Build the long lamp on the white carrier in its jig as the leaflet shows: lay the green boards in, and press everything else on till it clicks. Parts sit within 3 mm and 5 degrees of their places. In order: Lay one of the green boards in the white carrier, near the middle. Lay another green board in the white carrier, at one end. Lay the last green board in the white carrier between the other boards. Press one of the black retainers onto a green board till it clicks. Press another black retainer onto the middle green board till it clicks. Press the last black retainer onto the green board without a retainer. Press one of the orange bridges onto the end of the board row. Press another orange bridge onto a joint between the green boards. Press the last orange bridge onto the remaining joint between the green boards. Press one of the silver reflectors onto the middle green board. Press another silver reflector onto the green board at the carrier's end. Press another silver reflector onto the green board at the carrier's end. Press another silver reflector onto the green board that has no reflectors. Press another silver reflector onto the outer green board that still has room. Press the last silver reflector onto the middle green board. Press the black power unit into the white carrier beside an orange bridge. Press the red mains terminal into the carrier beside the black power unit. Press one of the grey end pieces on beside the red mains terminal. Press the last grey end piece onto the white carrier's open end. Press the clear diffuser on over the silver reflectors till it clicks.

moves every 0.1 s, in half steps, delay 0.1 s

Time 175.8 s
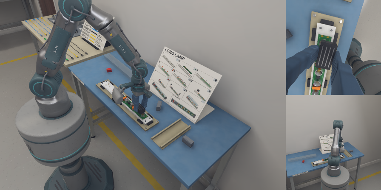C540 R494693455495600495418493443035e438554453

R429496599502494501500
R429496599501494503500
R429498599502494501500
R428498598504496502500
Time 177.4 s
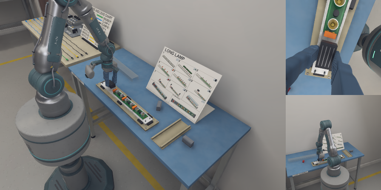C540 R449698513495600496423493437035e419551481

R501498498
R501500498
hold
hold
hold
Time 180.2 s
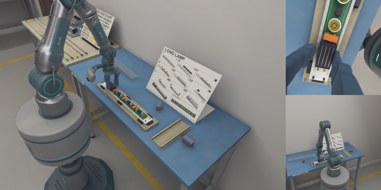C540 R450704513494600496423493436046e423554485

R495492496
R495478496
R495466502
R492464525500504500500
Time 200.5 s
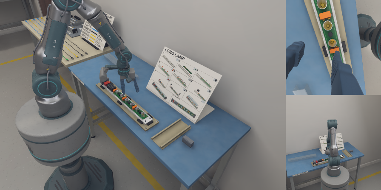C540 R480692486499600502401499488067e428550465

R585502421496532498500
R585502421496532498500
R583500420498532499500
R584502423499530497500
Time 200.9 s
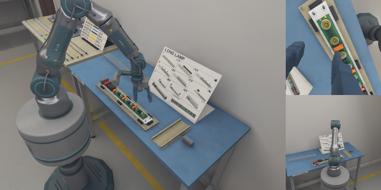C540 R498693469499600501401499512067e439555458

R584502423497530496500
R584502423496532498500
R584504423498532499500
R585506421499532497500
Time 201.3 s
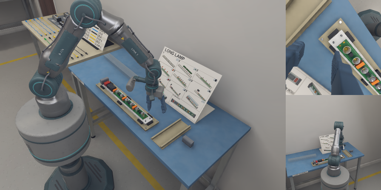C540 R517693452499600501406499535067e450562450

R585506421497532496500
R582506422496532498500
R582506424498532499500
R583510425499532497500
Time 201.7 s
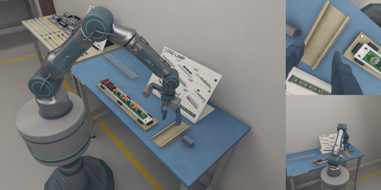C540 R536695435499600501418499557067e461572442

R581516426499530497500
R564522442499524497500
R544524459499518497500
R520514481496510498500
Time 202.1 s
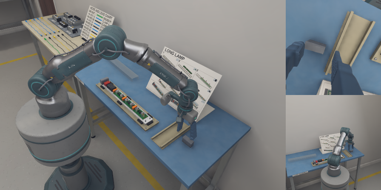C540 R553699419499600501432499573067e472586434

hold
R499498502499500497500
hold
hold
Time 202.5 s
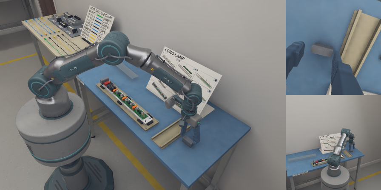C540 R556701417500600500435500576067e474590433

R496502503500498500500
R497510505500496500500
R497522505500496500500
R499528502
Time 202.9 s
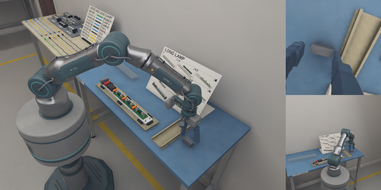C540 R556702417500600500434500575067e474591433

R499522497
R500512496
R500502496
hold
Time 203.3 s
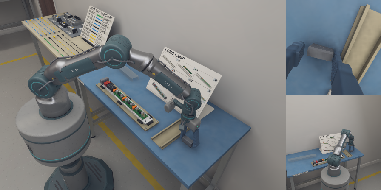C540 R556708417500600500434500575067e476594432

hold
R497496501500500500460
R497496501501500498460
R497496501501500498460
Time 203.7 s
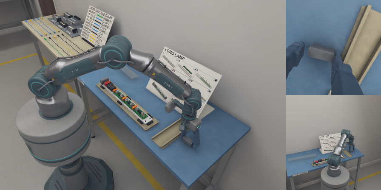C540 R557708417500600500434500575064e476594432

R496496500500500500490
R497498501500500500490
R497498501500500500490
hold
hold
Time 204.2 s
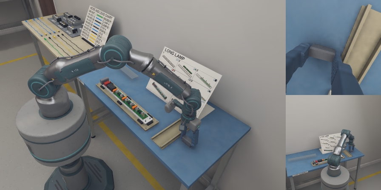C540 R556708417500600500434500575054e476594432

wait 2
R497476501
R495458502500496500500
R478452509500484500500
R455460520500468500500
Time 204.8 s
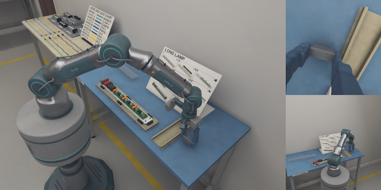C540 R556704417500600500433500574054e475591433

R431464533500446500500
R413470542500428500500
R406474547502422501500
R404478547501420503500
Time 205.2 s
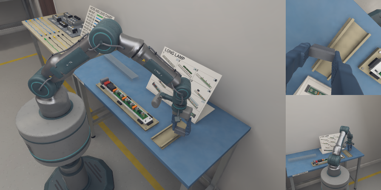C540 R543696423501600500410501543054e465577436

R405482545501420503500
R404486547501420503500
R403490548499422502500
R407496546500424500500
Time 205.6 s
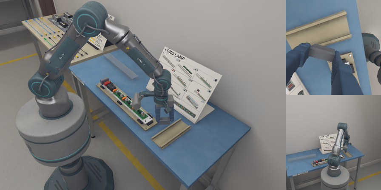C540 R522693434501600500401501483054e452564442

R427508536502436501500
R451520523501452503500
R477516511501474503500
R492504503
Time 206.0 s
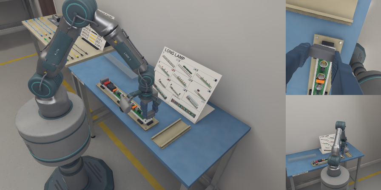C540 R507695441500600500421500439054e445558445

R496496498500500500500
hold
R496498500
R494500499500502500500
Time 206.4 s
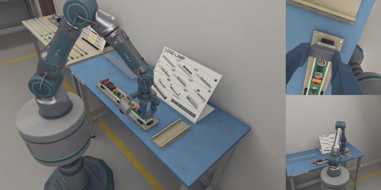C540 R506696442500600500423500436054e445558445

R493502496
R493508496
R496516498
R497518501
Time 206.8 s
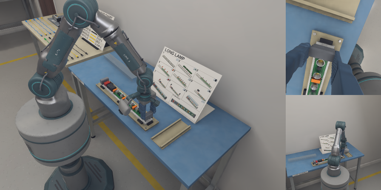C540 R505697441500600500422500437054e446559445

R497518501
R494520499
R494520499
R494516499
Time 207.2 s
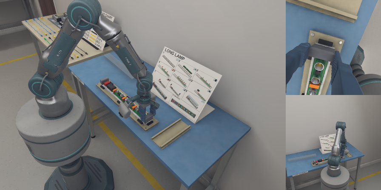C540 R505702441500600500422500437054e448561445

hold
R494506499
R496494500
R496492500
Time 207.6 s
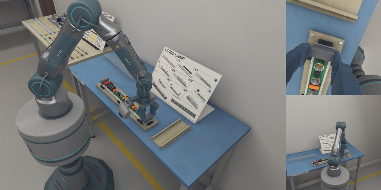C540 R505702441501600500422500437054e449561445

hold
hold
R496496500
R496498500500500500512
R496498498
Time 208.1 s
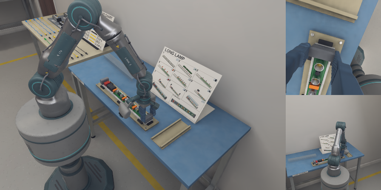C540 R505702441501600500422500437054e448561445

hold
hold
R499498502
hold
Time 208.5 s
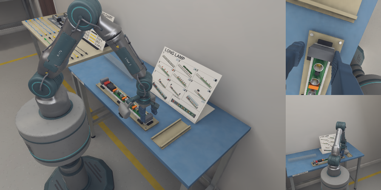C540 R505702441500600500422500437067e448561445

hold
R495496497
R493492496
R495474497
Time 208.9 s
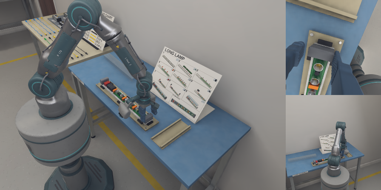C540 R505702441500600500422500437067e448561445

R494458504
R487460527
R478472554
R469484583
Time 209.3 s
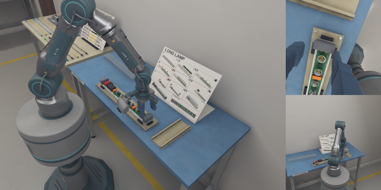C540 R503695445501600500422500437067e443557446

R463488600500502500500
R458490609
R457492610
R459496611
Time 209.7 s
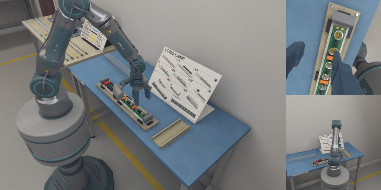C540 R495693466501600499422500438067e437554456

R460498610
R459498611502502501500
R457500610
R457500610
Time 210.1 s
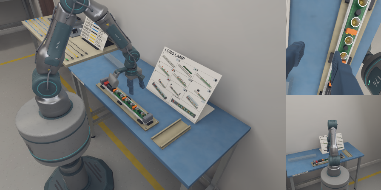C540 R487692491501600499421500438067e433553467

R459500611
R459500611
R459502611502502501500
R459504611
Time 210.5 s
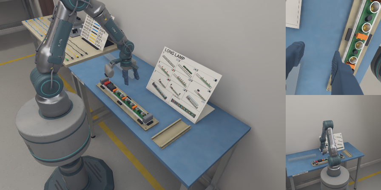C540 R478693515501600499421500439067e430555478

R461502612
R459502611504502500500
R460504610
R460506610
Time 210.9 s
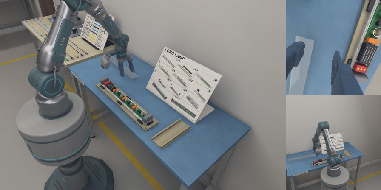C540 R470694539501600499420500440067e427558490

R461506612
R461506612502502501500
R460508610
R461512608
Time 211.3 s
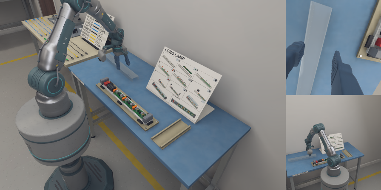C540 R461696563501600499419500441067e424565504

R463518604
R470524583
R481524557
R493514528
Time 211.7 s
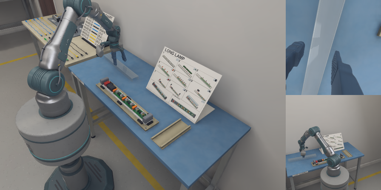C540 R454700584500600499419500441067e421575517

R498504508
hold
hold
hold
hold
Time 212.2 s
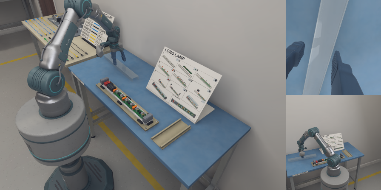C540 R453702586500600500419500441067e421577519

R503496495
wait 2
R500498496
hold
R499498497
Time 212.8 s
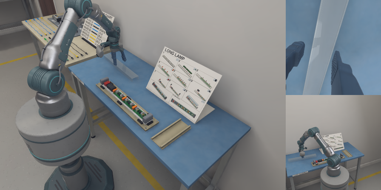C540 R454702586500600500419500441067e421577519

R499502497
R498510495
R498522495
R500530496
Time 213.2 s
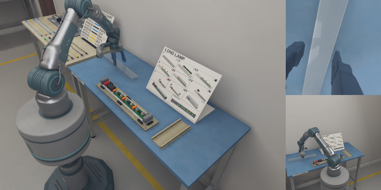C540 R454704585500600500419500441067e421577519

R503524499
R505512503
hold
hold
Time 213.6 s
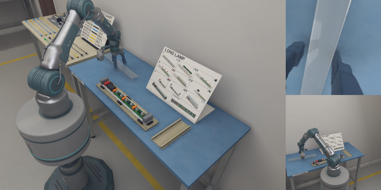C540 R454709586500600500419500441067e423581522

R500496496500500500460
R500498496500500500460
R499498497500500500460
R499498497500500500460
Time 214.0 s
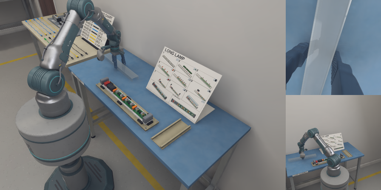C540 R454709586500600500419500441056e423581522

R499498497500500500490
R499498497500500500490
R499498497500500500490
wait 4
R501484498
R501468498
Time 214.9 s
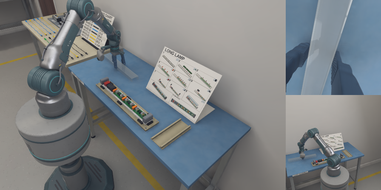C540 R454709586500600500419500441055e423581522

R499450497
R500442491
R503448470
R509462444
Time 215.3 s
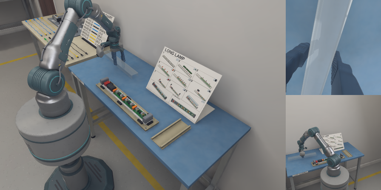C540 R454700585500600500419500441055e421576518

R513470415500498500500
R517474393
R518478382500498500500
R518480382
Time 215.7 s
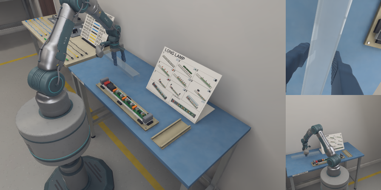C540 R457694569500600500420501440055e421565506

R518484382
R518486382497498501500
R518488382
R518488382
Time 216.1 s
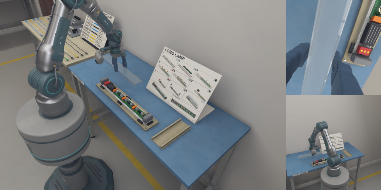C540 R461691543500600501421501439055e421556491

R518488382498498499500
R518490382
R517494379
R519496380498498499500
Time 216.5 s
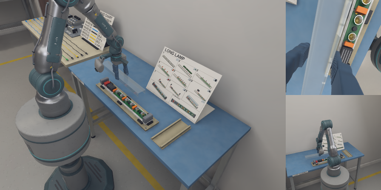C540 R465689518500600501422500438055e420550477

R518498382
R517504388
R513514410
R508522437
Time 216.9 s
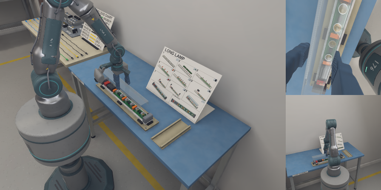C540 R469689492500600501422501437055e420547466

R504516469498498499500
R501504489498498499500
hold
hold
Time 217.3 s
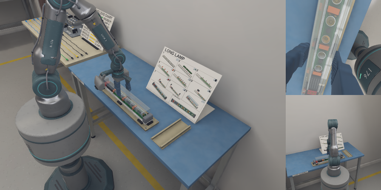C540 R470693484500600500423500436055e422548463

hold
hold
R497498501
hold
hold
R497496501
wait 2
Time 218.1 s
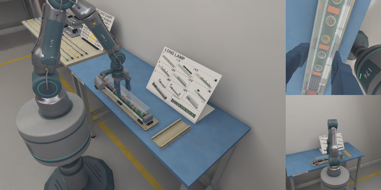C540 R470693484500600500423500436055e422548464

R499502502
R500508504499502497500
R499518502
R497526501
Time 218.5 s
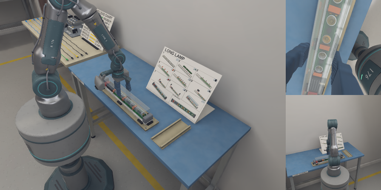C540 R470694485501600499422500437055e423549465

R498518499
R498504499
hold
R498496499500500500500
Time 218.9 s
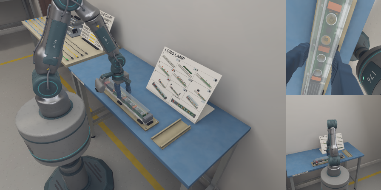C540 R470698485501600499422500437055e427550466

hold
R497500501
R498510499
R498522499501498498500
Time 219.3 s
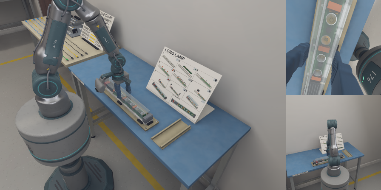C540 R470698485501600499422500437055e427550466

R498528499
R496528498
R497520496
hold
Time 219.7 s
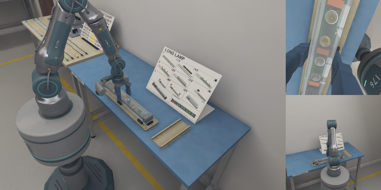C540 R470703485502600500423501436055e431552468

R497504496
R497492496
R496490498
R498490499
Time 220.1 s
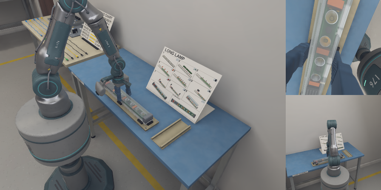C540 R470703484501600500423501436055e431552468

hold
hold
R496494498
R496498498500500500512
R496498498
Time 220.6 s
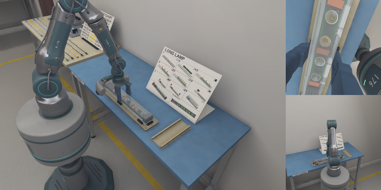C540 R470703484501600500423501436055e431552468

hold
hold
hold
hold
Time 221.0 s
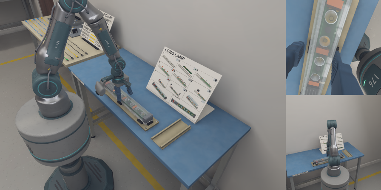C540 R470703484501600499423500436067e431552468

R496498498
R495494497
R495474497
R496452498500500500523
R496424498
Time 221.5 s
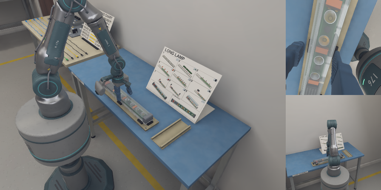C540 R469701484501600499423500436067e429551467

R498404499
R498396499
R498404499
R498440499
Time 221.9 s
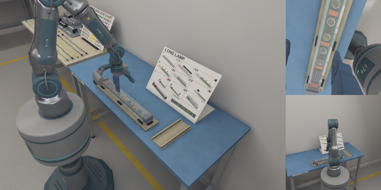C540 R469682484501600499423500436090e413544460

R498480499
R500498500
hold
hold
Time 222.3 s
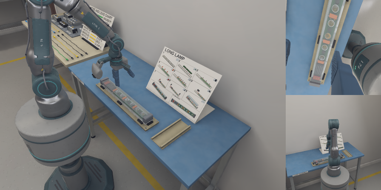C540 R469674484501600499423500436090e407543457

hold
hold
hold
hold
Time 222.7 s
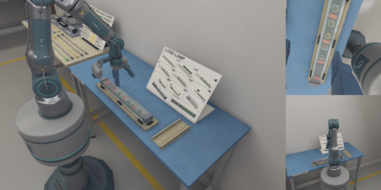C540 R469674484501600499423500436090e407543457

hold
hold
hold
hold
